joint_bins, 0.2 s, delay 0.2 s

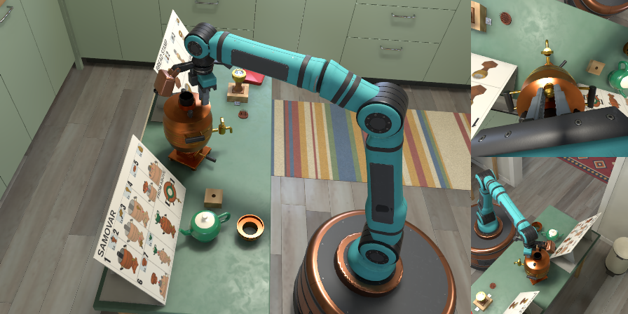R joints 18 12 78 0 90 -50, 741 -222 274, -1 0 -100, -54 84 0, 19. Base. Camera 550 828 1194, 5 -66 -75, -99 -11 4

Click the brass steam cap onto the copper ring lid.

128 128 128 128 128 128 78 128 128 128
